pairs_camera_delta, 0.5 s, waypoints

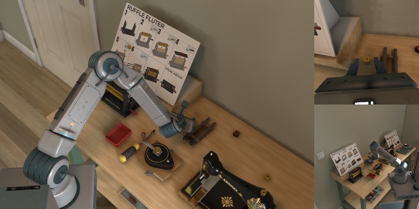R 131 60 1611, 36 -12 92, 89 35 -30, 44. Base. Camera 1305, 0 -66 -75

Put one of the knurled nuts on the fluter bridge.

position x=+11 y=+4 z=+40 rotation rx=+0.0 ry=+0.1 rz=+0.0 | base forward=+0 left=+0 turn_left=+0.0
